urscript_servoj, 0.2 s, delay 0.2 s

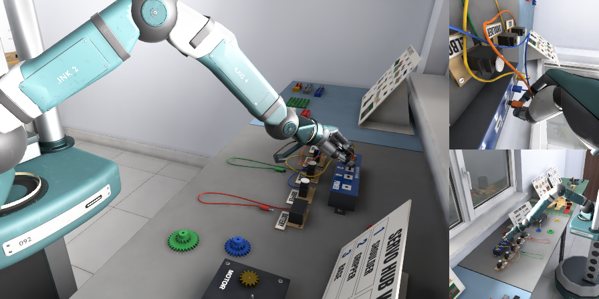R joints -52 49 87 -24 -58, 540 584 75, 78 17 -60, -9 98 16, 2, tips 15 35 124, 16 60 126, 7 44 65. Torso joints 491. Base. Camera 636 -205 452, -46 77 -44, 86 52 1
servoj([-0.9099, 0.8604, 1.5249, -0.4186, -1.0088])
rq_move(251)
set_thumb([0.015, 0.035, 0.124])
set_index([0.016, 0.060, 0.126])
set_middle([0.007, 0.044, 0.065])
set_torso([0.491])
set_base([0.000, 0.000, 0.0000])

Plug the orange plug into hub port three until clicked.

servoj([-0.9097, 0.8664, 1.5262, -0.4334, -1.0069])
rq_move(255)
set_thumb([0.015, 0.043, 0.122])
set_index([0.017, 0.052, 0.124])
set_base([0.000, 0.000, -0.0002])
